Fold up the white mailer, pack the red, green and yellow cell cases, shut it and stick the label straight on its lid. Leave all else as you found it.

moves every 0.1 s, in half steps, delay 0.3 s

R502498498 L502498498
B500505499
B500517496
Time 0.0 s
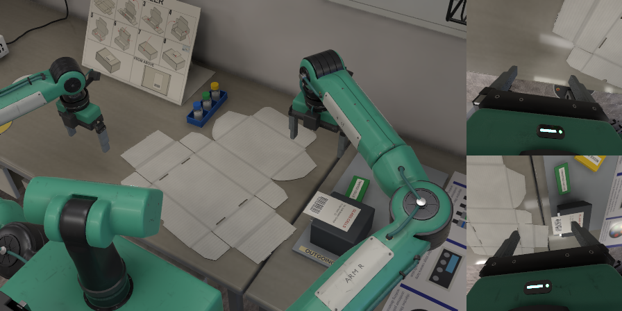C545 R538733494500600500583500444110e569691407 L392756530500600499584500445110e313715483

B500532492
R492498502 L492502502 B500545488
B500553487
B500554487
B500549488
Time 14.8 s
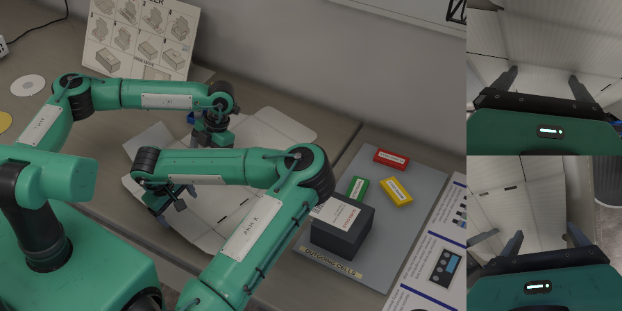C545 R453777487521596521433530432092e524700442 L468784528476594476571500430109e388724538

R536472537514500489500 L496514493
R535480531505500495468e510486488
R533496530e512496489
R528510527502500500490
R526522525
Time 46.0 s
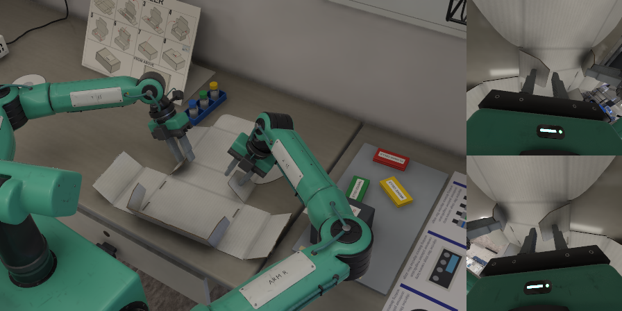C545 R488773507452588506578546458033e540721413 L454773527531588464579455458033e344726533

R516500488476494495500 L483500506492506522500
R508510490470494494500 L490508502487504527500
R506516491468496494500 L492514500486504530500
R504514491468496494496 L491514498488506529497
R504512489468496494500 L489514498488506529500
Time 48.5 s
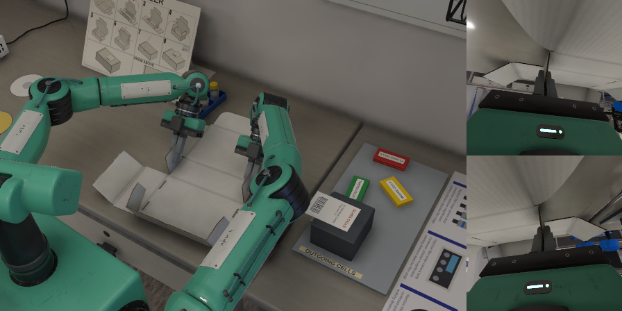C545 R495778500469577444587500451003e512714442 L445778530469576443588499452002e375722532

R495494478532506479500 L499496494537506480500
R495496478532506479500e525444454 L499496494534506478500
R495496478532506477500 L498498492534506478500e457494501
R495498478532506477500 L498500492536506478500
R495498478532506477500 L499500494534506478500
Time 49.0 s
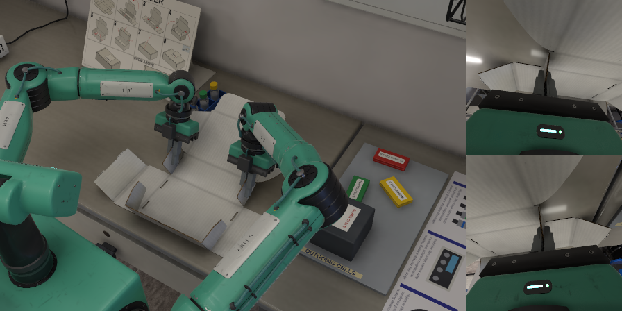C545 R494776495481594472584501446003e527696426 L445776527482594470585499447002e364711533

R495500478530506477500 L501502494534506477500
R495502478530506475500 L498504492534506477500
R495504478530506475500 L498506492534506477500
R495506477530506475500e487462488 L498508492532506477500
R493506477528506476500e491478496 L498510492532506477500
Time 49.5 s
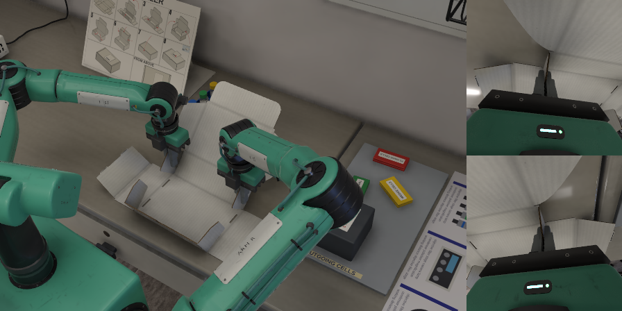C545 R492775490501600502581501441002e530682415 L445775525501600500581499442002e354708533

R494508479528506476500e498496500 L497512495532504475500
R494510479528506476500e500510508 L497512495530504475500
R494510481524508477500e492510518 L497514495528506478500
R497508486513506485500e489504517 L499512496518502486500
Re494502509
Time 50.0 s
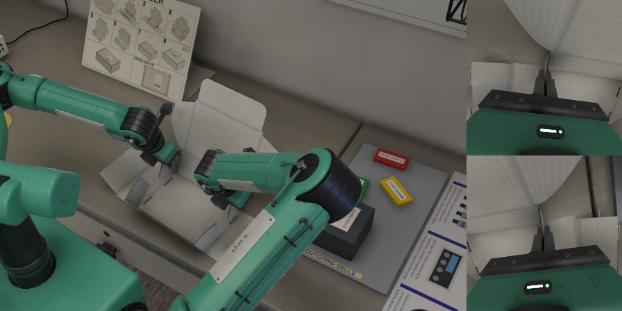C545 R490776485523592530578501438002e527673411 L445776524524593529578499437002e345708532

hold
hold
R503506495498502500523
hold
hold
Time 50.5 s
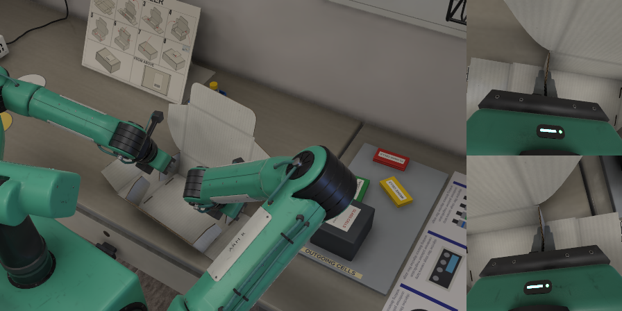C545 R489777484532587539577500436002e526673413 L444776523532587538576500435002e341710532

hold
R495492495
R484458481
R470426465498502502500
R459420449492510510500 L500508500500500500500
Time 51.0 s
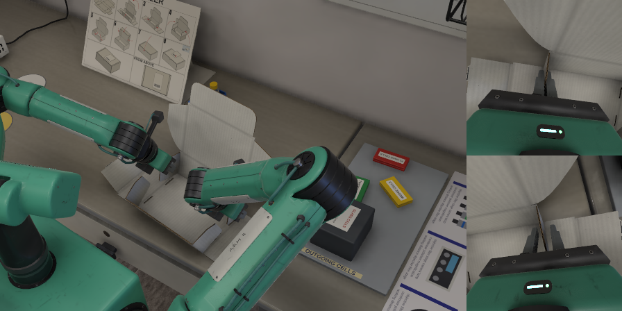C545 R489778483532587538576500435025e526674413 L445776523532587538576500435002e341710532

R451436441485516517493e493460465
R440458439482520522500e494474479
R431478437481524526491e498490490
R427492434481524526500e500502502
R425500434481524526491e500506508
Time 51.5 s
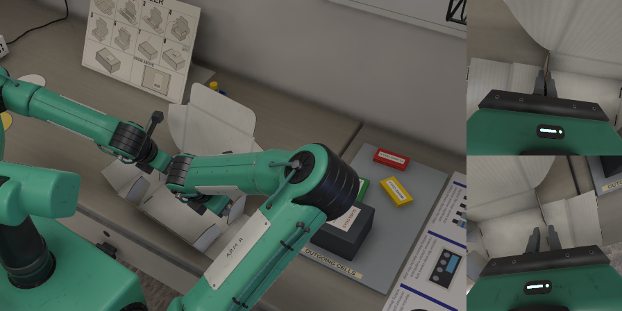C545 R479761472527592529571502429018e525663405 L444776523532587538576500435002e341710532

R425508436481522525500e503512514
R432518441483520524500e502518518
R456552458489514515500
R482576483
R509556514498500502500
